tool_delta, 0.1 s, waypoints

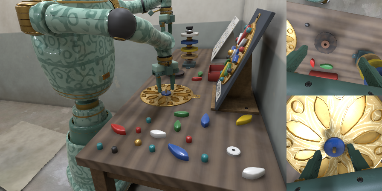R 78 355 858, 0 100 -1, 93 0 36, 55. L 122 167 1165, 1 100 0, 40 0 92, 110. Base. Camera 388, -3 41 91, 100 8 0

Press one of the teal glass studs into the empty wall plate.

R461464469501501500500 L500499500500501500500
